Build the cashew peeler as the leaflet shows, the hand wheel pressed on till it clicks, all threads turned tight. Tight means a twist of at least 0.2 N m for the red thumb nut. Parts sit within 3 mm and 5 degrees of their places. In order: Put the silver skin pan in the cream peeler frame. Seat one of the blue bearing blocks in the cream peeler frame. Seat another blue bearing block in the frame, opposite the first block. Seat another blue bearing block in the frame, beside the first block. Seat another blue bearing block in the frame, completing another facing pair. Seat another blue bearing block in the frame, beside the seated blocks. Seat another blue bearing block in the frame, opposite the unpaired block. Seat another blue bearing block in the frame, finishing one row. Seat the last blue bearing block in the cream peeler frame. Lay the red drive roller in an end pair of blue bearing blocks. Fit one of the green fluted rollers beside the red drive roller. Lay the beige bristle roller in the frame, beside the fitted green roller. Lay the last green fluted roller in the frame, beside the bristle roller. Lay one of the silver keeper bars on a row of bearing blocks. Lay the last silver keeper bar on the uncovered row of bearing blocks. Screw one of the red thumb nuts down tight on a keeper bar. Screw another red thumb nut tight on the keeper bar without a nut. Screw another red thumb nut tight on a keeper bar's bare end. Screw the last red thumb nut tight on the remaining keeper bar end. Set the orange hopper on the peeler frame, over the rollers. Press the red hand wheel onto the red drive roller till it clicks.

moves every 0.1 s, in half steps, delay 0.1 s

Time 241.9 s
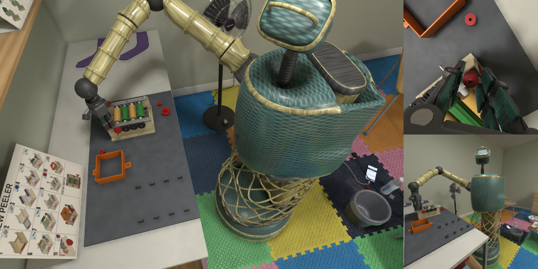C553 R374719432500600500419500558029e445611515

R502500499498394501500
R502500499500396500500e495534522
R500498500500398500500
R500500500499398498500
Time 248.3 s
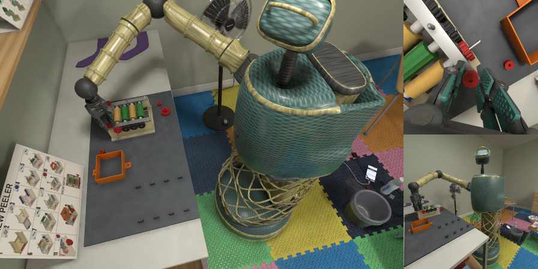C553 R374719432500600500435500424024e443622523

R500498497502602499500
R500498497502606499500e505468478
R500498497502606499500
R500498497502606499500e505466475
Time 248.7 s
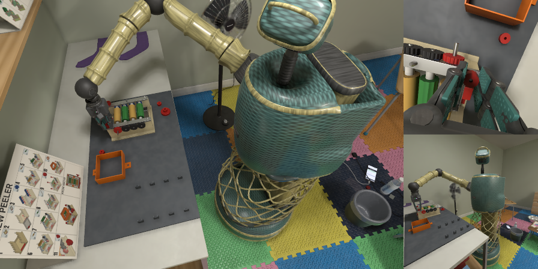C553 R374719432500600500400500500022e444614518

R500498497502606499500
R500498497502606499500e507464471
R499498498502606499500
R499498498503606500500e509462464
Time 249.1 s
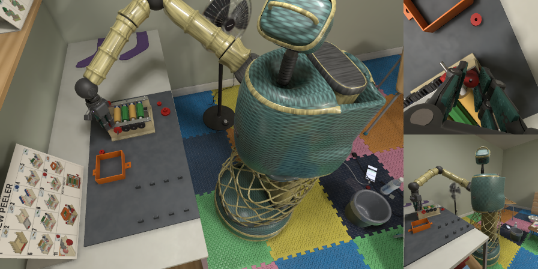C553 R374719432500600500424500565022e445608513

R499498498503608500500
R499498498503610500500e510456453
R499498498503612500500
R499498498503612500500e513452440
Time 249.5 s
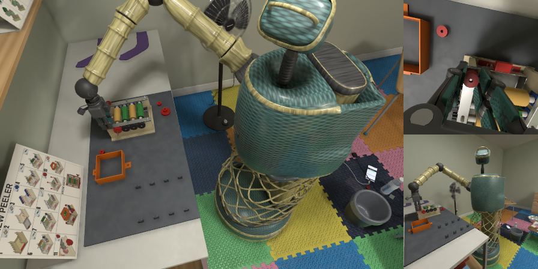C553 R374719432500600500497500600022e447600505

R499498498503614500500
R499498498503616500500e516454428
R499498498502616499500
R499498498502616499500e516462419
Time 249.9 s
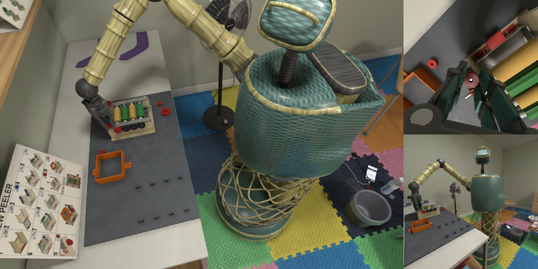C553 R374719432500600499575501566022e450590492

R499496498503616497500e515464415
R500496497503616497500e516468412
R500496497503616497500
R502496499503616497500e518478408
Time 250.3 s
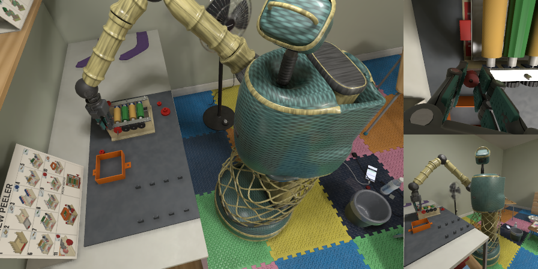C553 R374719432500600499596500473022e455581469

R502496499503616497500
R502496499502614499500e519488409
R500496497503610500500e517494414
R500496497503572500500
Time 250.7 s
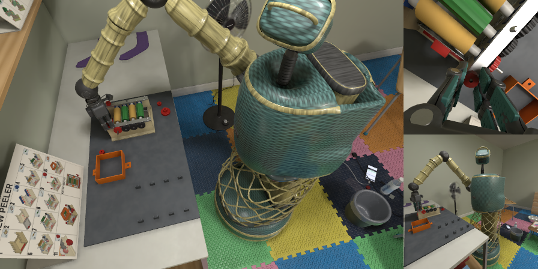C553 R374719432500600499551499414023e458579455

R502500499500500500500
R500500500
hold
hold
